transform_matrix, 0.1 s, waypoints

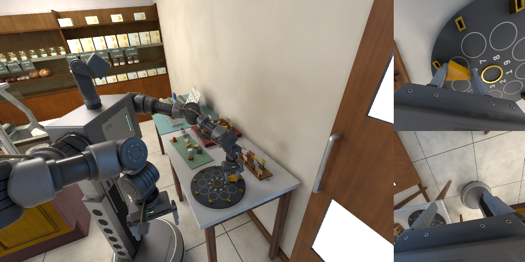R 410 -360 1141, 0 0 -100, -88 -47 0, 110. L 650 106 898, 0 1 -100, -96 -30 0, 52. Base. Camera 628 -663 1667, -17 85 -50, 99 14 -9
right matrix: 0.473 -0.881 0.002 0.410 -0.881 -0.473 0.001 -0.360 0.000 -0.002 -1.000 1.141; gripper: 0.110
left matrix: 0.295 -0.955 0.001 0.650 -0.955 -0.295 0.008 0.106 -0.008 -0.004 -1.000 0.898; gripper: 0.052
base: 0.000 0.000 0.000

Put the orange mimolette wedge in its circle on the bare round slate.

right matrix: 0.475 -0.880 0.002 0.410 -0.880 -0.475 0.003 -0.359 -0.002 -0.003 -1.000 1.142
left matrix: 0.297 -0.955 0.002 0.650 -0.955 -0.297 0.009 0.106 -0.008 -0.004 -1.000 0.893; gripper: 0.050
